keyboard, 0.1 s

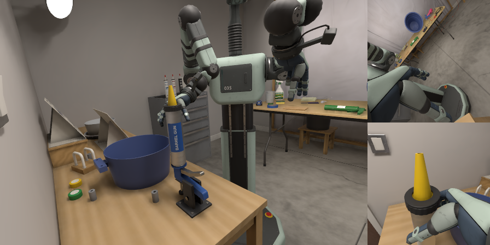R -46 137 601, -2 65 -76, -100 0 3, 79, tips 13 -6 104, 17 85 105, 3 85 105, -11 86 102. L 293 74 487, -1 100 1, -71 1 -70, 81, tips 13 11 103, 20 -89 104, 5 -89 105, -8 -34 56. Base. Camera 433, -2 24 97, 100 10 0

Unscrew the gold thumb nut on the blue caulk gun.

R> w1 e8
